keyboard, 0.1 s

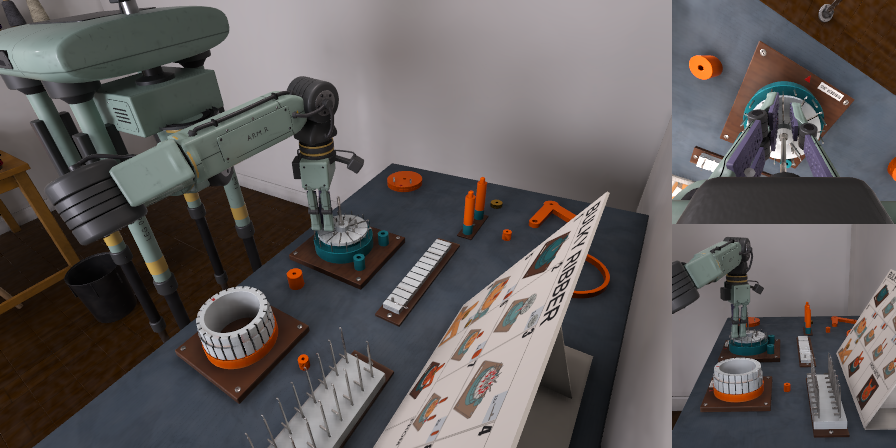R -76 436 675, -5 100 0, 14 0 99, 14. Base. Camera 516, -6 55 83, 99 11 0

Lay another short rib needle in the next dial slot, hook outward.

> a1 r4 s2 e2 z2
